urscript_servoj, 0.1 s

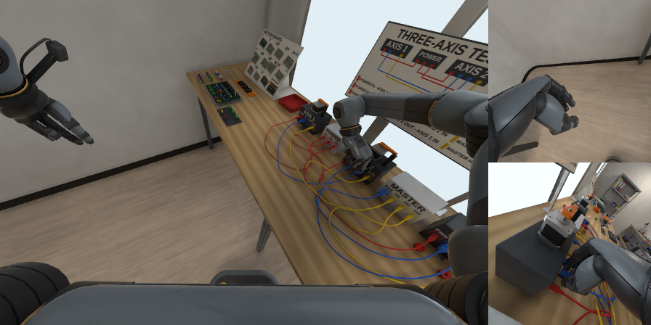R joints 87 62 -117 60 -74 99 -19, 517 -415 53, -4 -6 -100, -89 -45 6, 10, tips 17 32 124, 25 59 124, 6 58 125, -14 43 56. L joints 110 121 -95 118 -94 92 -97, 421 400 282, -1 -25 -97, -41 -88 23, 19, tips 17 -29 123, 25 -65 124, 6 -65 124, -13 -40 67. Torso joints 648. Base. Camera 126 1 557, 62 0 -78, 1 -100 0
servoj([1.5236, 1.0767, -2.0355, 1.0511, -1.2841, 1.7353, -0.3315]) # right
rq_move(229) # right
set_thumb([0.017, 0.032, 0.124]) # right
set_index([0.025, 0.059, 0.124]) # right
set_middle([0.006, 0.058, 0.125]) # right
set_ring([-0.014, 0.043, 0.056]) # right
servoj([1.9181, 2.1139, -1.6599, 2.0558, -1.6343, 1.6047, -1.6903]) # left
rq_move(205) # left
set_thumb([0.017, -0.029, 0.123]) # left
set_index([0.025, -0.065, 0.124]) # left
set_middle([0.006, -0.065, 0.124]) # left
set_ring([-0.013, -0.040, 0.067]) # left
set_torso([0.648])
set_base([0.000, 0.000, 0.0000])

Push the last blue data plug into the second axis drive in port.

servoj([1.5172, 1.0720, -2.0361, 1.0340, -1.2870, 1.7309, -0.3417]) # right
rq_move(255) # right
set_thumb([0.020, 0.061, 0.112]) # right
set_index([0.024, 0.045, 0.119]) # right
set_middle([0.006, 0.044, 0.117]) # right
rq_move(206) # left
set_thumb([0.017, -0.030, 0.123]) # left
set_index([0.025, -0.064, 0.124]) # left
set_middle([0.006, -0.065, 0.125]) # left
set_ring([-0.013, -0.040, 0.066]) # left
set_base([0.000, 0.000, -0.0002])
